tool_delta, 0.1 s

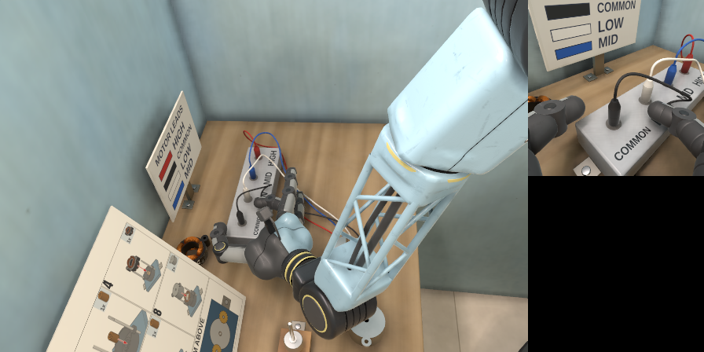R -132 665 503, -57 26 78, 81 0 59, 67, tips 0 -45 171, 30 123 158, 0 45 173, -30 123 158. Camera 725, -10 74 67, 99 13 0

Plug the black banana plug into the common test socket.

R502500497500500500497t500501499i500501499m500498500r500501499
